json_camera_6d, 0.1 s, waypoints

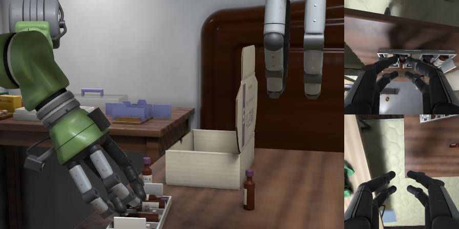R 127 -34 565, 0 99 16, 27 -15 95, 23, tips 18 -20 147, 18 19 146, -18 19 146, -18 -20 146. L -65 127 788, 58 81 5, 14 -16 98, 16, tips 18 16 147, 18 -16 146, -18 -15 146, -18 15 147. Base. Camera 286, 0 -99 -16
{"right": {"position": [0.127, -0.034, 0.565], "rotation": [-0.964, -0.039, 0.264, 0.267, -0.154, 0.951], "gripper": 0.023, "thumb": [0.018, -0.020, 0.147], "index": [0.018, 0.019, 0.146], "middle": [-0.018, 0.019, 0.146], "ring": [-0.018, -0.020, 0.146]}, "left": {"position": [-0.065, 0.127, 0.788], "rotation": [-0.801, 0.564, 0.201, 0.136, -0.155, 0.978], "gripper": 0.016, "thumb": [0.018, 0.016, 0.147], "index": [0.018, -0.016, 0.146], "middle": [-0.018, -0.015, 0.146], "ring": [-0.018, 0.015, 0.147]}, "base": [0.000, 0.000, 0.000]}

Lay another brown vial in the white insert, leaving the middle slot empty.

{"right": {"position": [0.127, -0.034, 0.565], "rotation": [-0.964, -0.038, 0.264, 0.267, -0.153, 0.952], "gripper": 0.024, "thumb": [0.018, -0.020, 0.147], "index": [0.018, 0.020, 0.146], "middle": [-0.018, 0.020, 0.146], "ring": [-0.018, -0.020, 0.146]}, "left": {"position": [-0.066, 0.124, 0.788], "rotation": [-0.801, 0.564, 0.201, 0.136, -0.156, 0.978], "gripper": 0.017, "thumb": [0.018, 0.017, 0.147], "index": [0.018, -0.017, 0.147], "middle": [-0.018, -0.016, 0.146], "ring": [-0.018, 0.016, 0.147]}, "base": [0.000, 0.000, 0.000]}
